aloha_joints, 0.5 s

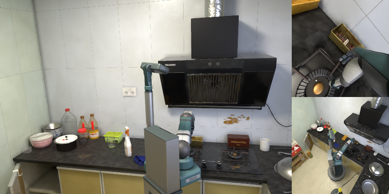R joints -45 67 48 50 -3, 542 496 84, -25 -28 -93, 63 68 -38, 69, tips 15 6 124, 21 91 125, 4 88 125. Torso joints 604. Base. Camera -842 -1141 1041, 49 84 -23, 86 -51 -5
[-0.779, 1.171, 0.833, 0.879, -0.044, 0.72, 0.015, 0.006, 0.124, 0.021, 0.091, 0.125, 0.004, 0.088, 0.125, 0.604, 0.000, 0.000, 0.000]

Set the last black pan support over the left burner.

[-0.776, 0.717, 1.500, 0.542, -0.033, 0.70, 0.015, 0.005, 0.124, 0.021, 0.089, 0.125, 0.004, 0.088, 0.125, 0.605, 0.000, 0.000, 0.000]
